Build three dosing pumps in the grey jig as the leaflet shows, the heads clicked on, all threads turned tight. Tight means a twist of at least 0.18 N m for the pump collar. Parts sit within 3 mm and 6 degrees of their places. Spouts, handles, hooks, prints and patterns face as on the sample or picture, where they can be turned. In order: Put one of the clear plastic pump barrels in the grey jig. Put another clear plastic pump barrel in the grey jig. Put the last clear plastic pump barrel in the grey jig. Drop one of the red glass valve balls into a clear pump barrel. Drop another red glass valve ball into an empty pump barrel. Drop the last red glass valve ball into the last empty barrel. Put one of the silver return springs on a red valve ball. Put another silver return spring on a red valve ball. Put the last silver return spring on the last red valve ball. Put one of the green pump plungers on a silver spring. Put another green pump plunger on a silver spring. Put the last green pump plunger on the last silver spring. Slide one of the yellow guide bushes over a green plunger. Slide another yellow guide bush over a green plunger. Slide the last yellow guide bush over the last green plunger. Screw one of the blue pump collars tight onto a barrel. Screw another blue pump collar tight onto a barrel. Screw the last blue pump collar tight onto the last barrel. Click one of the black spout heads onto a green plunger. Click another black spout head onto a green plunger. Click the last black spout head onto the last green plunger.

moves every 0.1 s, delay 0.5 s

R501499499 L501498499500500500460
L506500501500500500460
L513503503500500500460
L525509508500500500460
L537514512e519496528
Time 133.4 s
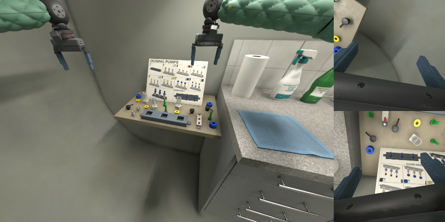C536 R547535402500600500400500492110e645500324 L388540396500600500400500492110e329503285

L546518515e525495534
L549518516e527496536
L549519517e528499537
L548518517e530500537
L548519516e532501538
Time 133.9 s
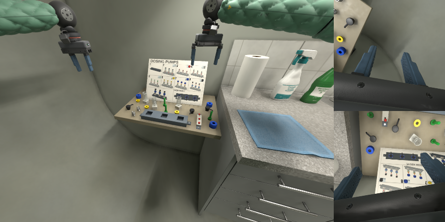C536 R547535402500600500400500492110e645500324 L396543399500600500400500492046e331503289

L547518516e533502537
L547519516e534504537
L547519516e536506536
L547518516e537507535
L546518516e538509534
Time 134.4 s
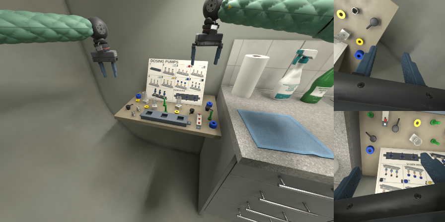C536 R547535402500600500400500492110e644500324 L422554408500600499400500492046e344499305

L539516514e534509530
L533513511
L524509507
L515506504
L506501502
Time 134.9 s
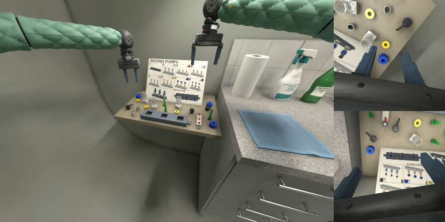C536 R547535402500600500400500492110e644500324 L448565418500600499400500492046e361500322

L501499500
hold
hold
hold
hold
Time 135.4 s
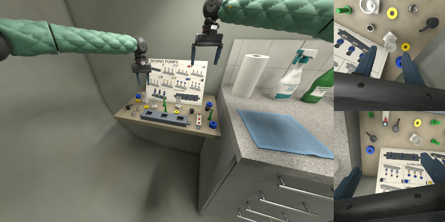C536 R546535402500600500400500492110e644500324 L462571423500600499400500492046e373502331

L499498498
L498497498
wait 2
L499500499
L498503500
L496507502
L495514505e505511508
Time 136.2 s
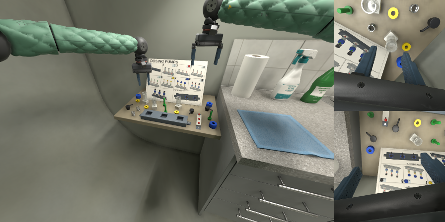C536 R546535402500600500400500492110e644500324 L462571423500600500400500492046e374502332

L495519505501500500500e506512509
L496518503
L497515501
L498510500
R499498498 L499506499
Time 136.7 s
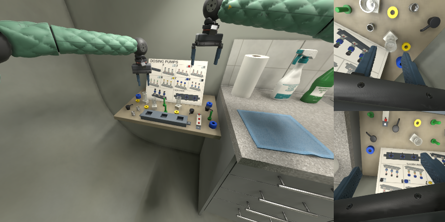C536 R546535402500600500400500492110e644500324 L461573423500600500400500492046e373504332

hold
hold
hold
L499503499
L499508499
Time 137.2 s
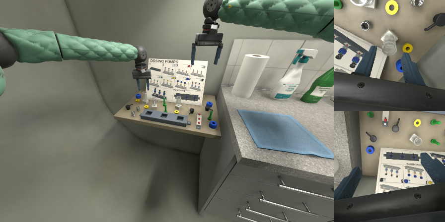C536 R546535402500600500400500492110e644500324 L460582426500600500400500492046e373507334

L499515499
L499518499e506512509
L499518499e506511508
L499513499
L499509499
L499504499500500500480
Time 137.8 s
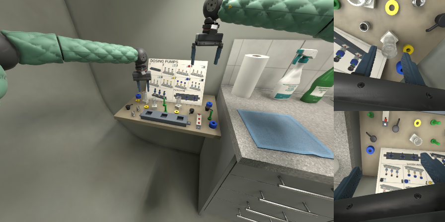C536 R546535402500600500400500492110e644500324 L460585426500600500400500492046e373509334

L499501499
L499500499
hold
hold
hold
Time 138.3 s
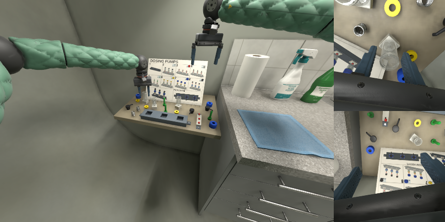C536 R546535402500600500400500492110e644500324 L460593426500600500400500492046e373512336

L499499499500500500496
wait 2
L499492499
L500485497
L500478491500499500500
L500476483500498500500e498491495
L501479471500497500500e493489491
L501485460500496500500e488490488
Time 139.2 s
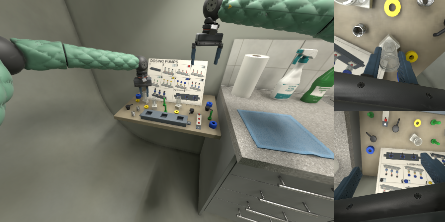C536 R546535402500600500400500492110e644500324 L460594426500600500400500492029e373512336

L502491453500495500500e485492486
L502493451500494499500e486493486
L505495451499494499500e488494488
L509494455499495500500e494494492
L515494463499496500500e502493498
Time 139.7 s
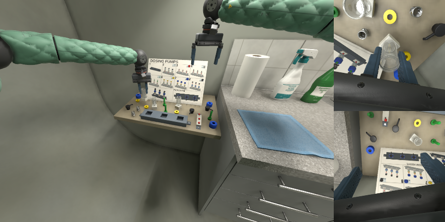C536 R546535401500600500400500492110e644500323 L460584419500600501401500490029e370506331

L520495471500496500500
L519502481500497500500
L515509488
L508511494
L503508497500499499500
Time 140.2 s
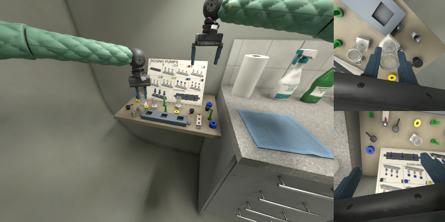C536 R547535402500600500400500492110e644500324 L463581394500600501402500480029e362499322

L500504498
hold
hold
hold
hold
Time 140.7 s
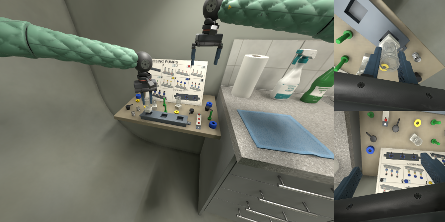C536 R546535402500600500400500492110e644500324 L472584385500600501403500476029e365498323

hold
L498500500500499500500
L498502500
L499504500
L499506499
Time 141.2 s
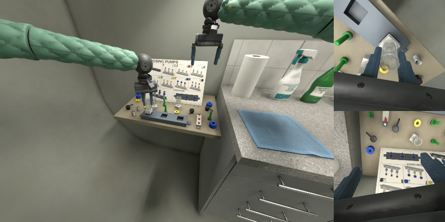C536 R547535402500600500400500492110e644500324 L472585384500600500403500475029e365499324

L499507499
L499507499e505504506
L499507499e506504506
L500506499e505506506
L499505499e504508507
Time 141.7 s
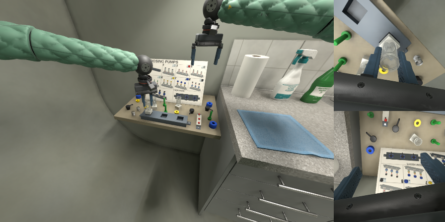C536 R546535402500600500400500492110e644500324 L472587385500600500403500474029e365499324

L499502499e503506506
L499500499e503505505
Le503506505
hold
hold
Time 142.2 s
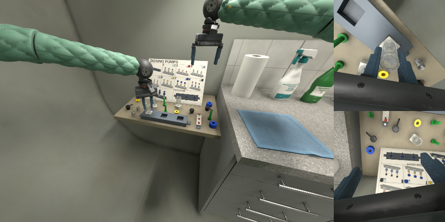C536 R547535402500600500400500492110e644500324 L472591385500600500403500474029e365500325

L499499499500500500511
hold
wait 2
L499495499
L499488499
L500481499
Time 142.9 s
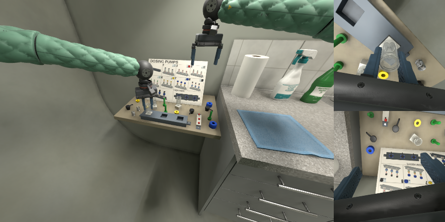C536 R546535402500600500400500492110e644500324 L472592385500600500403500474029e365501326

L500475499
L501476505500500500506
L504482516e513498508
L508488527e521501515
L511493536e525507520
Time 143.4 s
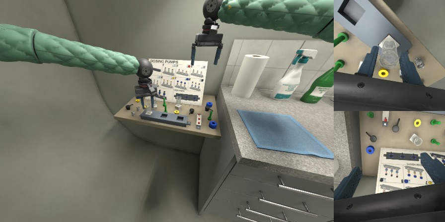C536 R546535402500600500400500492110e644500324 L472589385500600500403500474040e365500325

L511498537e526510522
L508501530
L505502519
L502504509
L500503504
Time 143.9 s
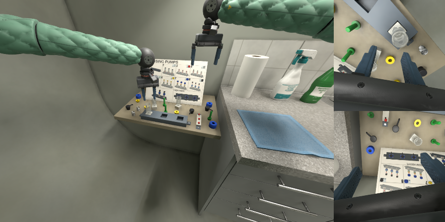C536 R547535402500600500400500492110e644500324 L475580394500600500403500474046e369497326

hold
L500500499
hold
hold
L498502501
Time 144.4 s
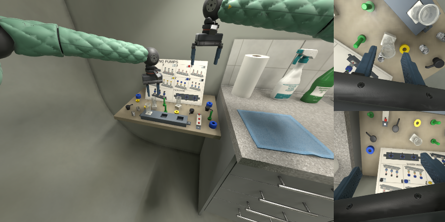C536 R546535402500600500400500492110e644500324 L478582406500600500403500474046e377500333

L497507503
L497515503
L498520501e505513509
L499519499
L500514498
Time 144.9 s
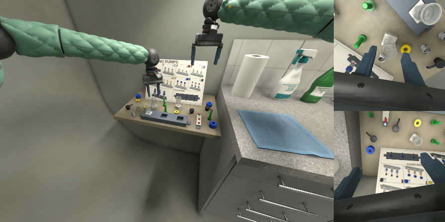C536 R546535402500600500400500492110e644500324 L478582406500600500403500474046e378500333

L500509498
L499505499500500500480
L499503499
hold
hold
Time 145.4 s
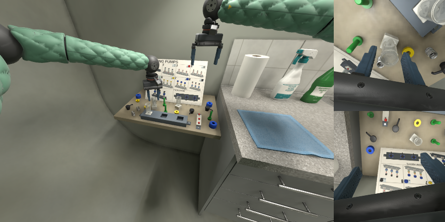C536 R546535402500600500400500492110e644500324 L478592408500600500403500474046e378504335

L499499499
hold
L499499499500500500496
hold
hold
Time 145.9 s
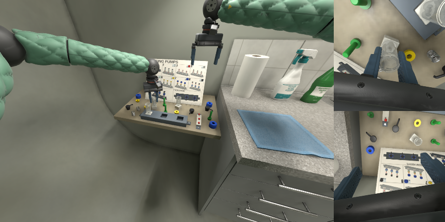C536 R546535402500600500400500492110e644500324 L478594408500600500403500474029e378506336

L500490499
L501481497501501500500
L505470488501504500500e503490497
L511464477500508500500e504486495
L518464467500511500500e505486495
L522471460499513500500e505489497
L521479460499513500500e506493500
L520486463499512500500e506496501
L517498469500510499500e507501504
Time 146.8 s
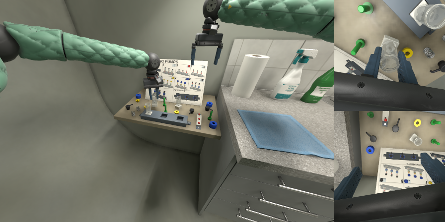C536 R546535402500600500400500492110e644500323 L480585404500600501402500478029e378502334

L513509475500508499500
L508519483499507500500
L505525489499506500500
L502521494500504500500
L500513497e504508507
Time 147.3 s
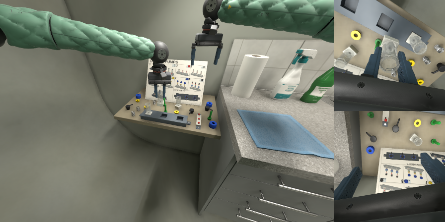C536 R546535402500600500400500492110e644500324 L491574385499600500400499501029e379494330

L499505498500501500500
hold
hold
hold
L499500499
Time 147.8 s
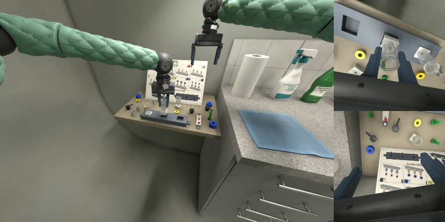C536 R546535402500600500400500492110e644500324 L495584378500600500401500511029e380498333

L500502499
L500504499
L499505499
L499506499
L499507499
L499507499
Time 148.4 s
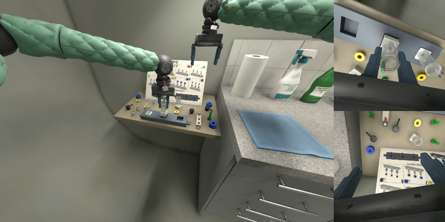C536 R546535402500600500400500492110e644500324 L494586378499600500401500512029e380499334

L499507499
L499505499
L499503499
hold
hold
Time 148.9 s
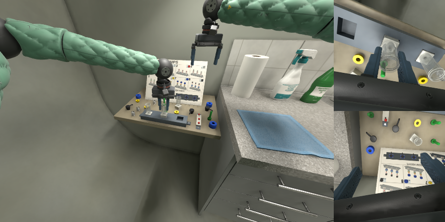C536 R546535402500600500400500492110e644500324 L495590378499600500401500512029e381500335

L499499499500500499511
R500498498 L499498499
R506498495 L499492499
R514498491 L500483499e504495499
R528498485 L501476499
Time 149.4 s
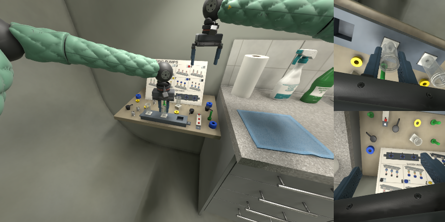C536 R546535402500600500400500492110e644500324 L495593378500600500401500512029e381502336

R540498479 L503473502501500500506
R545499477e530514474 L510478512
R547499477 L517485523
R547499477 L524493533e535507520
R547499477 L529497539e542509522
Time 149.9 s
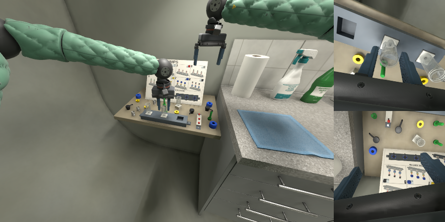C536 R551535399500600500400500492110e647501322 L495588378500600500401500512040e381500334

R547498476 L530497539e543512522
R547497475500500500500 L529497537e542514521
R544498476 L524499530
R542498477 L518502524
R535498481 L510505515
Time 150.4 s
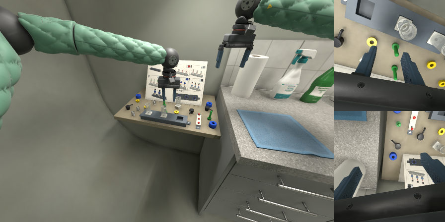C536 R576535388500600500400500492110e664510306 L504580390500600500401500512046e388498338

R527498485 L504505507
R518498489e507508488 L500503502
R511498493
R505498496
hold
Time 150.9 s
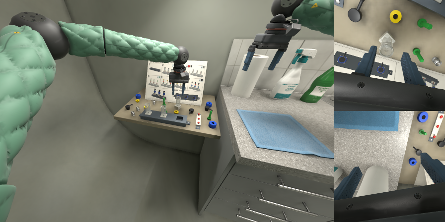C536 R601535375499600500400499492110e678522287 L516581408500600500401500512046e406503346

hold
hold
hold
hold
R498497498
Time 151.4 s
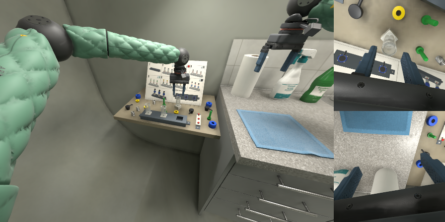C536 R609535372500600500400500492110e682526280 L517582409500600500401500512046e407504347

R497496498
hold
R499498498
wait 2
L499503498
L499508498
L499515499e508510506
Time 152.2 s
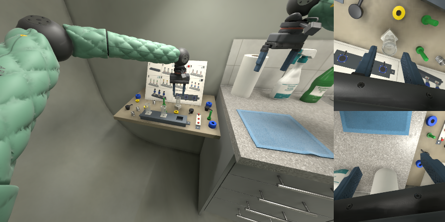C536 R608534372500600500400500492110e682526281 L517582409500600500401500512046e408504347

L500519499
L500519498
L499515499
L499509499
L499504499500500500480
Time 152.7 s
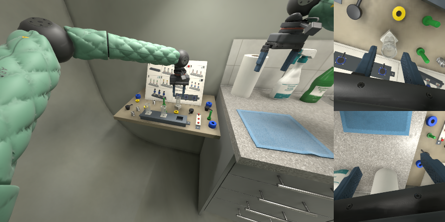C536 R608534371500600500400500492110e682526281 L517585409500600500401500512046e407505348

L499502499
hold
hold
hold
L499500499500500500496
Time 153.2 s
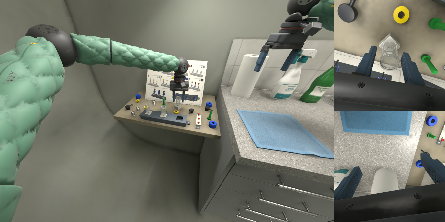C536 R608535371500600500400500492110e682526280 L517594409500600500401500512046e408509349

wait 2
L499494499
L499486497500499500500
L499479491500496500500e504490497
L499476484500493500500
L499479473500490500500
L499485463500487500500
L498491460500485500500e497484492
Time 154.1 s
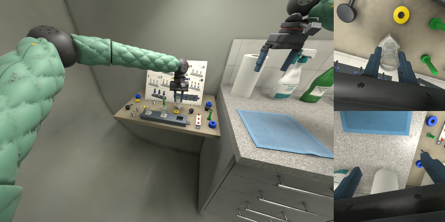C536 R608535372500600500400500492110e682526281 L517593409500600500401500512029e408509349

L498494459500484500500e498484492
L499495459500485500500e498486492
L499497460499486500500e499489493
L499500465499489500500e501492496
L499502474500493500500
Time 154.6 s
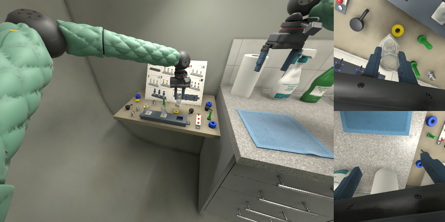C536 R608534371500600500400500492110e682526280 L517584398500600500400500497029e405500345

L499505484500496500500
L499505492500498500500
L499502496
hold
hold
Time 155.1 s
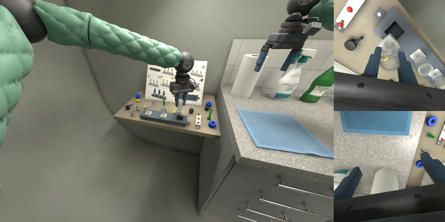C536 R608534372500600500400500492110e682526281 L517583377500600500405500470029e402490339

hold
L499501499500499499500
L499503499
L499504499
L499505499
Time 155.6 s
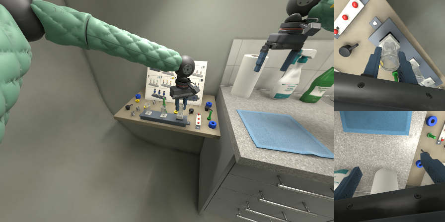C536 R608535372500600500400500492110e682526281 L517585372500600500406500466029e401490338

L499507499
L499507499
L499507499500500500500
L500506499
L500504499
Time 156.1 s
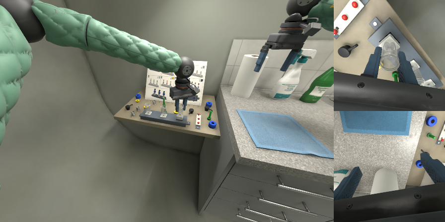C536 R608535372500600500400500492110e682526281 L517587372500600500406500466029e401491339

L499502499
L499501499
hold
hold
L499499499500500500511
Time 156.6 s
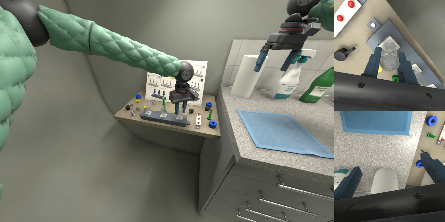C536 R608535372500600500400500492110e682526281 L517591372500600500406500466029e402493340

Le506502502
hold
hold
L499495499
L499488499
L499481499
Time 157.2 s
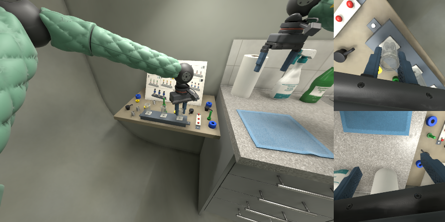C536 R608535372500600500400500492110e682526281 L517592373500600500406500466029e402493341

L500476499
L506477497500500500488
L516482494e518495503
L527489492e529496506
L536495490e537500509
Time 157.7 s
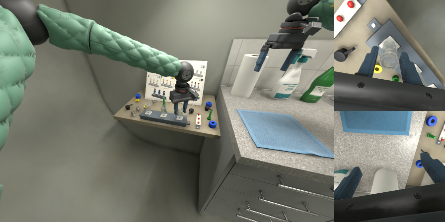C536 R608534372500600500400500492110e682526281 L517590372500600500406500466040e402492339

L537501490e538504511
L531507491e534507511
L524514492e529511511
L519523493e526516512
L513527495e522517512
